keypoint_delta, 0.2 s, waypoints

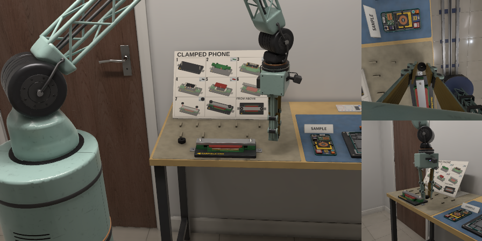R 293 713 1390, 2 100 0, -37 1 -93, 30. Base. Camera 801, -3 42 91, 100 6 0

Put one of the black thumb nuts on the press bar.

R470497511477500495514500505 B500500500
